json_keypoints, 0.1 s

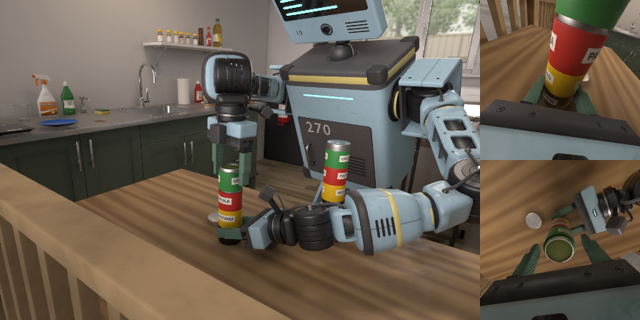R 577 38 1013, -1 -2 -100, 4 100 -2, 80. L 576 36 882, 23 -93 -29, -97 -24 1, 53. Base. Camera 1002 526 1236, -65 -70 -28, -74 68 2
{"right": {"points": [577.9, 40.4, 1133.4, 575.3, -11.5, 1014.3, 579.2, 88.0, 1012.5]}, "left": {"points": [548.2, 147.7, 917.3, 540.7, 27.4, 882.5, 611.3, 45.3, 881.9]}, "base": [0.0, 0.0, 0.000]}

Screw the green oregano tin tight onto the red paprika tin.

{"right": {"points": [578.3, 39.9, 1133.2, 575.7, -12.0, 1014.2, 580.0, 87.5, 1012.3]}, "left": {"points": [547.5, 147.9, 912.1, 545.2, 29.4, 876.0, 604.4, 44.3, 875.2]}}
